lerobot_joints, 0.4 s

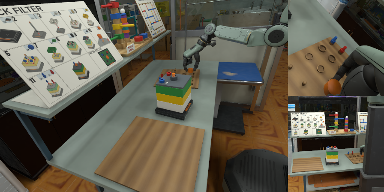R joints 21 12 84 28 -72 -52, 617 -98 73, 0 0 -100, 89 46 0, 19, tips 20 30 148, 21 81 150, 8 54 76, -13 51 68. Torso joints 834. Base. Camera 316 914 494, 50 -70 -50, -85 -52 -12
{"j1.pos": 21.3, "j2.pos": 12.5, "j3.pos": 84.2, "j4.pos": 28.2, "j5.pos": -72.3, "j6.pos": -51.6, "grip.pos": 16, "thumb_x.pos": 19.8, "thumb_y.pos": 29.8, "thumb_z.pos": 148.4, "index_x.pos": 20.6, "index_y.pos": 81.2, "index_z.pos": 149.9, "middle_x.pos": 8.3, "middle_y.pos": 53.7, "middle_z.pos": 76.1, "ring_x.pos": -13.4, "ring_y.pos": 51.1, "ring_z.pos": 67.5, "t1.pos": 834.4, "forward.pos": 0.0, "left.pos": 0.0, "turn_left.pos": 0.0}

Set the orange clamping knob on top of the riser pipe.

{"j1.pos": 14.6, "j2.pos": 12.9, "j3.pos": 90.4, "j4.pos": 31.3, "j5.pos": -82.8, "j6.pos": -56.9, "grip.pos": 3, "thumb_x.pos": 20.6, "thumb_y.pos": 40.3, "thumb_z.pos": 146.3, "index_x.pos": 22.3, "index_y.pos": 70.1, "index_z.pos": 147.3, "middle_x.pos": 8.3, "middle_y.pos": 53.6, "middle_z.pos": 76.2, "ring_x.pos": -13.4, "ring_y.pos": 51.0, "ring_z.pos": 67.5, "t1.pos": 834.4, "forward.pos": 0.0, "left.pos": 0.0, "turn_left.pos": 0.0}
